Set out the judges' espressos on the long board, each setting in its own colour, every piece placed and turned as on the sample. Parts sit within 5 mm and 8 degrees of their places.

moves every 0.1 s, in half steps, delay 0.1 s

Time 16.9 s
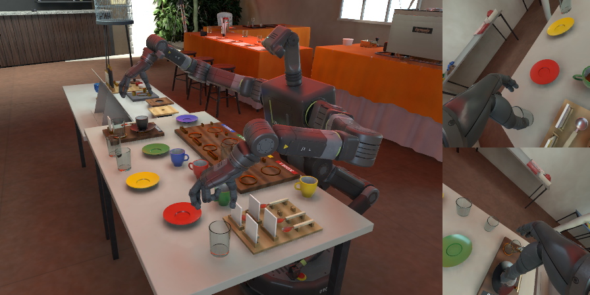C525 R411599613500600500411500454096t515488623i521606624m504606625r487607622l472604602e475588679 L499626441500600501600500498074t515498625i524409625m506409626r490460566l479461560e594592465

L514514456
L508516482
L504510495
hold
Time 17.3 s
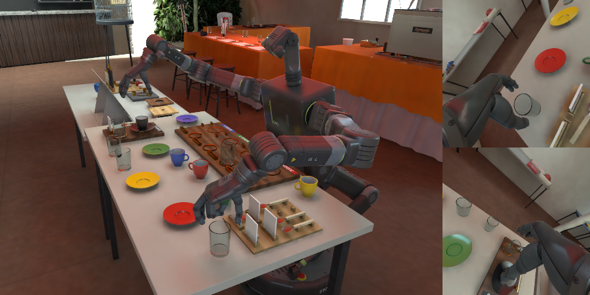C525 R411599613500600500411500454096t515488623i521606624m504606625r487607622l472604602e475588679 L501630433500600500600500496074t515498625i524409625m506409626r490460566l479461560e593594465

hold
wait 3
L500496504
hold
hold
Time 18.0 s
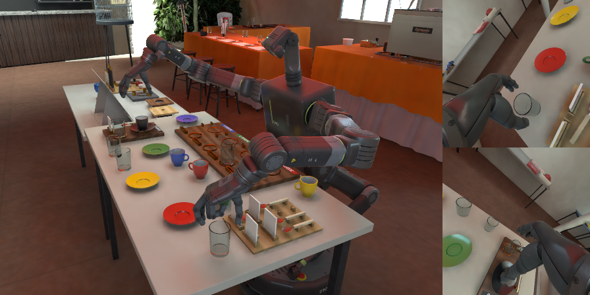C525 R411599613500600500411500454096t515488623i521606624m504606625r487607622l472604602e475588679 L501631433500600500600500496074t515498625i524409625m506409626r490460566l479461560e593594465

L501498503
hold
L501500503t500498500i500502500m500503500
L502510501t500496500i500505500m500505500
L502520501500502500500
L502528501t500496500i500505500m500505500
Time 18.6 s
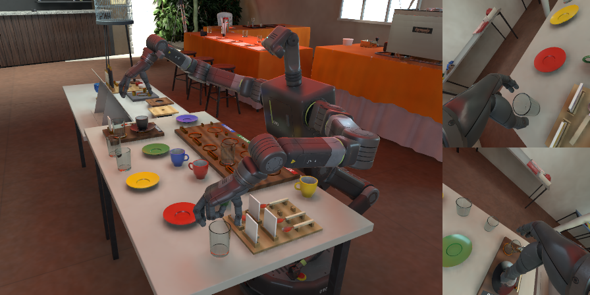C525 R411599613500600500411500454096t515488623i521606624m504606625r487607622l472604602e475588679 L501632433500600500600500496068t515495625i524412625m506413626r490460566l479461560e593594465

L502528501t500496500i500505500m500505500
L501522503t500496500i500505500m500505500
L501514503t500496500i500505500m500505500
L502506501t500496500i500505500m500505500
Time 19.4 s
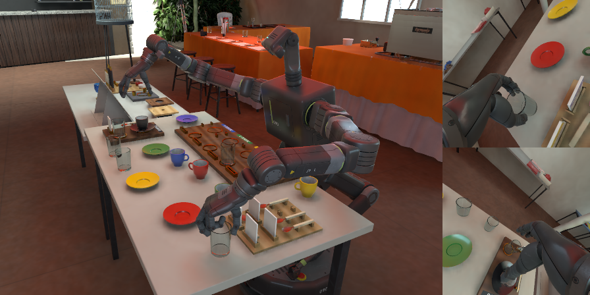C525 R411599613500600500411500454096t515488623i521606624m504606625r487607622l472604602e475588679 L501639433500600500600500496051t515489625i524424626m506423626r490460566l479461560e594597465

Lt500494500i499501500m500503499r500500499l500500499
Lt501488499i499503499m500506499r500500497l500500497
Lt501487499i499505499m500507499l501500497
Lr500500497
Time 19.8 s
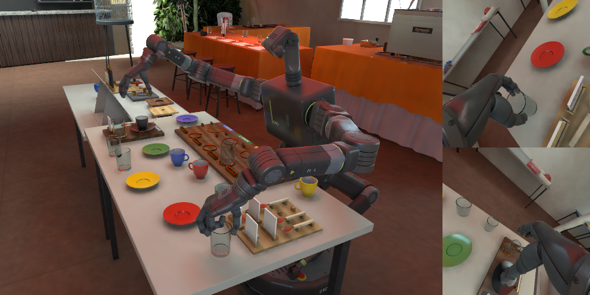C525 R411599613500600500411500454096t515488623i521606624m504606625r487607622l472604602e475588679 L501639433500600500600500496049t515488625i523424625m506423625r490460564l479461558e594597465

Lt500488499i500506500m500507499r500500497l501499497
Li500506499
Lr500500497l500500498
L502496501r500500497l500500498
L501488503
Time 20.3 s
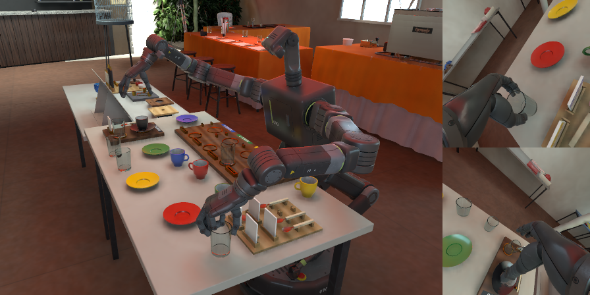C525 R411599613500600500411500454096t515488623i521606624m504606625r487607622l472604602e475588679 L501639433500600500600500496049t515488625i524425625m506424625r490460561l479460555e594597465

L503474503r500499497l500499498
L501454507499502502500
L505436513500506500500e494474504
L509422530500514500500r499499499l500499499e498470504
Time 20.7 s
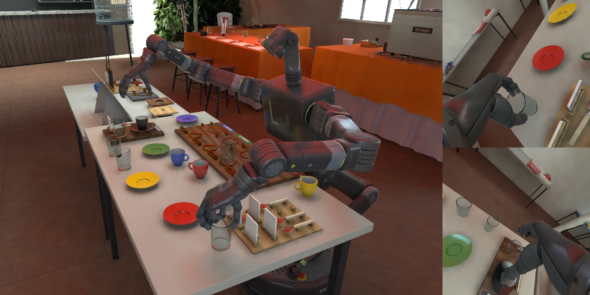C525 R411599613500600500411500454096t515488623i521606624m504606625r487607622l472604602e475588679 L501633434500600500600500495049t515488625i524425625m506424626r491459557l479460552e594596465

L514418549500520500500e507474503
L520432571500524500500e519484501
L523442585500524500500m500507498r500498499
L529458598500526500500
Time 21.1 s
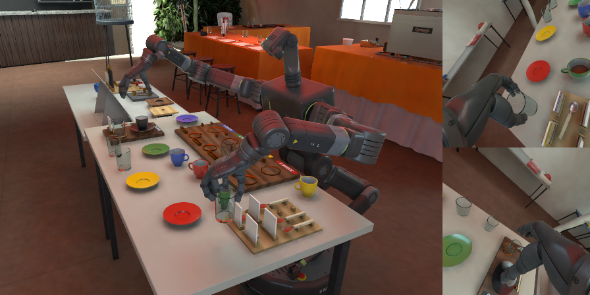C525 R411599613500600500411500454096t515488623i521606624m504606625r487607622l472604602e475589679 L504618445499600500598500480049t515488625i524425625m506424626r490458556l478459551e596591465

L531478604500526500500
L531492604500526500500
L529498603501526498500
L528506605501526498500e523502501
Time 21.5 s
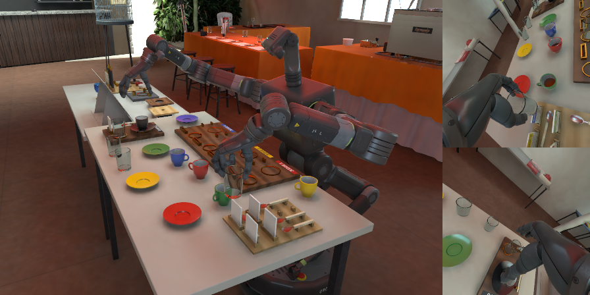C525 R411599613500600500411500454096t515488623i521606624m504606625r487607622l472604602e475588679 L510614466499600499592500462049t515488625i524425625m506424625r490457556l478459551e603591465

L528510605500526500500
L530512605502526501500
L531516604503526499500
L530518601500526500500
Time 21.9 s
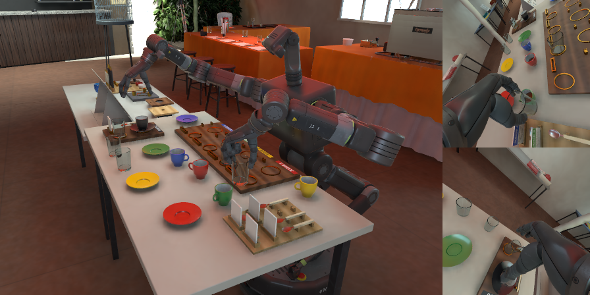C525 R411599613500600500411500454096t515488623i521606624m504606625r487607622l472604602e475588679 L516616488499600499584500445049t515488625i524425625m506424625r490457556l478459551e608592465

L530520601500524500500
L529524598502524501500
L527530591502522501500e489498500
L523536576501516498500e492498499
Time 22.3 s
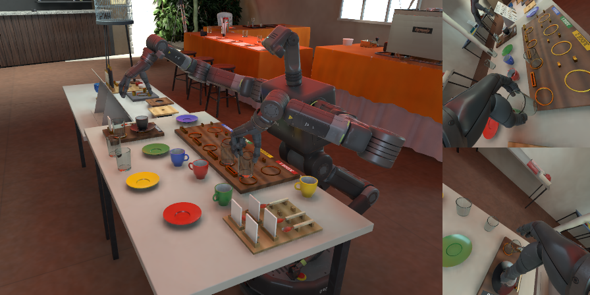C525 R411599613500600500411500454096t515488623i521606624m504606625r487607622l472604602e475588679 L522622509499600499572500431049t515488625i524425625m506424625r490457556l478459551e608593465

L516536556500510500500e492504499
L509530530e498506499
L506522511
L503510503
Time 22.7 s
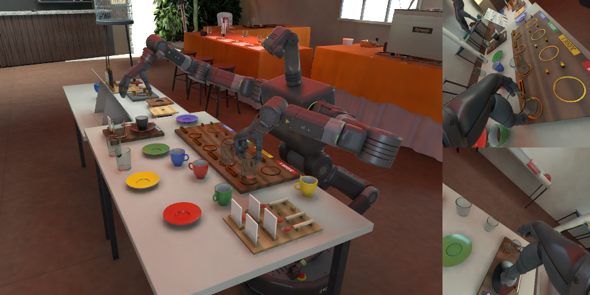C525 R411599613500600500411500454096t515488623i521606624m504606625r487607622l472604602e475588679 L525629519499600499568500426049t515488625i524425625m506424625r490457556l478459551e607593465

hold
hold
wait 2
L503498499
hold
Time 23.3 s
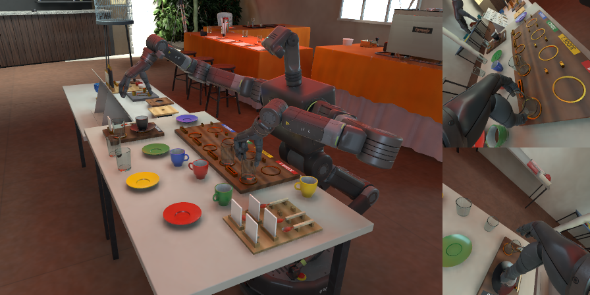C525 R411599613500600500411500454096t515488623i521606624m504606625r487607622l472604602e475588679 L525630520499600499568500427049t515488625i524425625m506424625r490457556l478459551e607594465

L503498499
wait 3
L502500501
L502504501
L502506501
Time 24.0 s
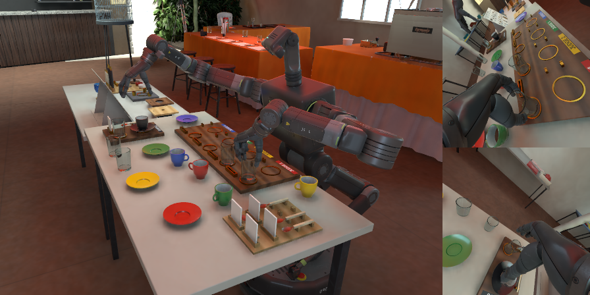C525 R411599613500600500411500454096t515488623i521606624m504606625r487607622l472604602e475588679 L525631519499600499568500427049t515488625i524425625m506424625r490457556l478459551e608594465

L502508501
L504508502
L504508502
L502506501
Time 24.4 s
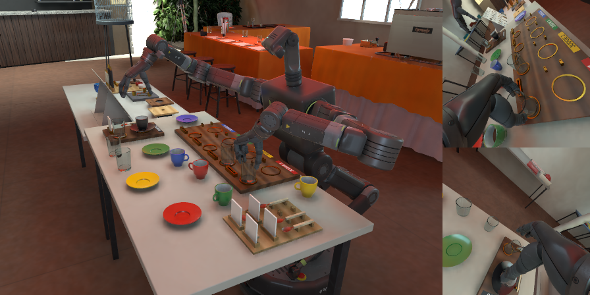C525 R411599613500600500411500454096t515488623i521606624m504606625r487607622l472604602e475588679 L525633519499600499568500427049t515488625i524425625m506424625r490457556l478459551e608595465

L502504501
L502502501
L502500501498500499500
hold
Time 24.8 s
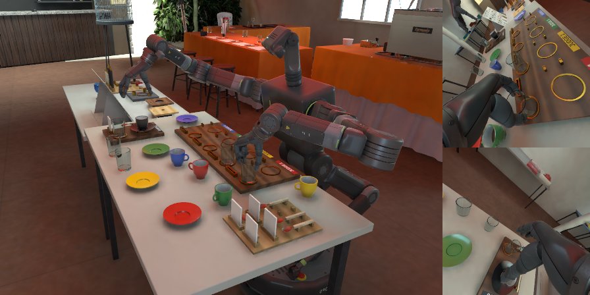C525 R411599613500600500411500454096t515488623i521606624m504606625r487607622l472604602e475588679 L525634519499600499568500427049t515488625i524425625m506424625r490457556l478459551e608595465

hold
Lt500490499i500503500m500505499
L502498501t500497500i500501500m500502500
Lt500501500i500499500m500499500
L502496501t500501500i500499500m500499500
L502490501t500502500i500498500m500498500
L502482501t500502500i500497500m500498500
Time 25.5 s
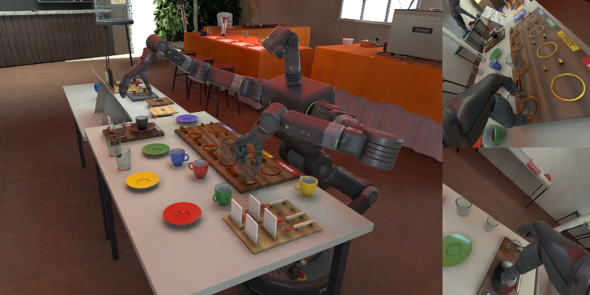C525 R411599613500600500411500454096t515488623i521606624m504606625r487607622l472604602e475588679 L525634519500600498568499427052t515490625i524424625m506423625r490457556l478459551e608595465

L502468501t500505500i500493500m500493500r500501501l500501501
L502456501t500509500i500488500m500488500r500501502l501502503
L502450501t500506500r500502506l500502505
L502452501t500502500r500501504
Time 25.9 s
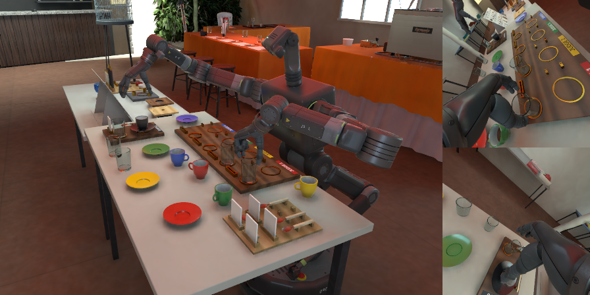C525 R411599613500600500411500454096t515488623i521606624m504606625r487607622l472604602e475588679 L525627519499600498568499427069t515497625i524414625m506413626r490458558l479460553e607593465

L502464501i499498500r500501507l500500502
L502476501r500501505l501500502
L500488500r500501503
Lr500500501
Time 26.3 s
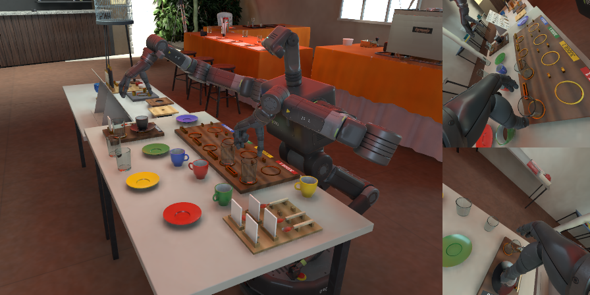C525 R411599613500600500411500454096t515488623i521606624m504606625r487607622l472604602e475588679 L525620519499600498568499427072t515497625i523410625m506410625r490460565l479461557e606591465

Lr500500501l500500502
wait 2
Ll500500501
R502500501
R500502500 L503500499e504490502
Re504490502 L503502499e507482503
